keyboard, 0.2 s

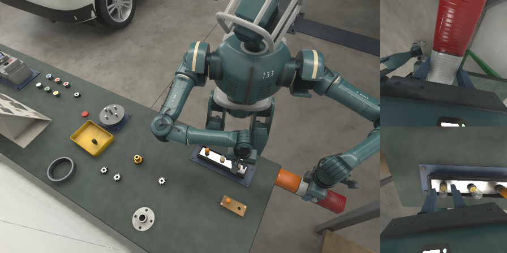R 151 906 383, 1 100 -1, -97 1 24, 35. L 383 850 254, 0 100 2, -49 1 -87, 57. Base. Camera 975, -5 84 54, 100 6 0

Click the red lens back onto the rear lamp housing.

R> r2 L> x10
